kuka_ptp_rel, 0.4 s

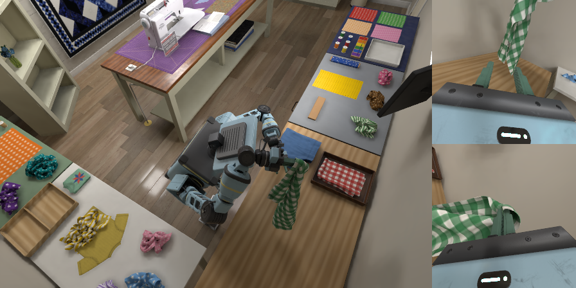R joints 158 19 -61 76 -115 75 -50, 560 -58 708, 92 36 -16, 15 6 99, 2. L joints 76 67 -46 135 60 -17 20, 487 131 267, 57 -82 -5, -82 -57 0, 45. Torso joints 373. Base. Camera 568 -605 1576, -33 46 -82, 87 49 -8

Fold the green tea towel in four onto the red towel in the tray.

R: PTP_REL {A1 1.47, A2 -2.55, A3 -2.24, A4 -0.24, A5 -7.03, A6 3.90, A7 5.42}
R: GRIP(1.3)
L: PTP_REL {A1 -9.39, A2 -9.78, A3 5.11, A4 0.24, A5 -16.63, A6 -7.04, A7 6.68}
L: GRIP(41.5)
SET_torso({t1 -1.5})
